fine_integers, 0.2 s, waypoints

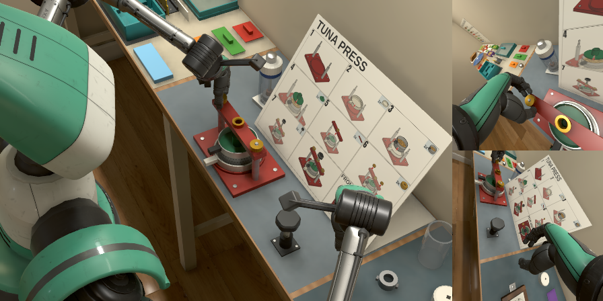R 465 -218 170, 0 -1 -100, 64 76 -1, 34, tips 15 22 124, 23 71 126, 6 71 125, -10 40 66, -21 39 60. L 461 229 122, 1 -2 -100, -54 -84 1, 32, tips 15 -23 124, 24 -70 125, 6 -71 125, -10 -40 66, -22 -39 60. Base. Camera 19 -672 1041, 30 60 -74, 89 -46 -1
46491,-21844,16959,-10783,-29497,152,3385,1505,2222,12416,2329,7095,12569,598,7120,12530,-969,4005,6576,-2147,3895,5971,46136,22942,12225,30035,-8782,297,3212,1545,-2337,12424,2397,-7032,12503,638,-7065,12543,-1025,-4004,6574,-2179,-3880,5977,0,0,0

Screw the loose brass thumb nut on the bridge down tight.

46498,-21842,16951,-10781,-29492,141,3374,1520,2165,12369,2325,7090,12571,596,7128,12473,-978,4085,6509,-2075,3924,5917,46110,23019,12132,31343,-1258,64,3226,1561,-2361,12427,2396,-7037,12501,635,-7022,12496,-1031,-4002,6563,-2152,-3873,5980,-9,10,4
